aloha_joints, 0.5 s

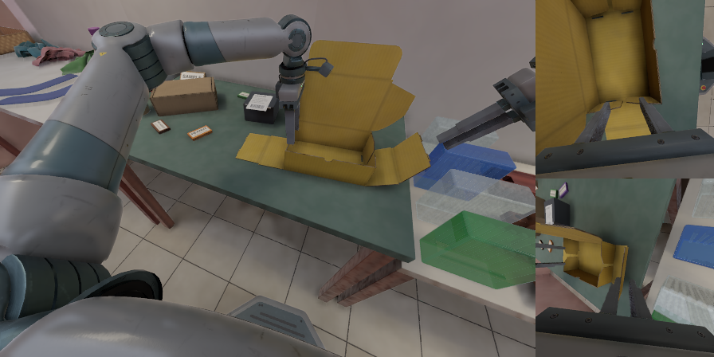R joints 99 55 -86 82 122 -86 29, 649 -311 151, 0 53 -85, 1 -85 -53, 20. L joints 102 28 -93 91 103 -86 -25, 642 95 94, 1 -11 -99, -100 -2 -1, 67. Torso joints 586. Base. Head 17 49. Camera 127 21 464, 62 19 -76, 30 -96 0
[1.776, 0.482, -1.631, 1.588, 1.790, -1.502, -0.445, 0.52, 1.731, 0.956, -1.508, 1.431, 2.122, -1.503, 0.510, 0.15, 0.586, 0.000, 0.000, 0.000, 0.301, 0.859]

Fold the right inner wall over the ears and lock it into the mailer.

[1.765, 0.482, -1.644, 1.581, 1.792, -1.492, -0.455, 0.53, 1.565, 0.987, -1.513, 1.433, 2.197, -1.341, 0.376, 0.15, 0.586, 0.000, 0.000, 0.001, 0.300, 0.859]
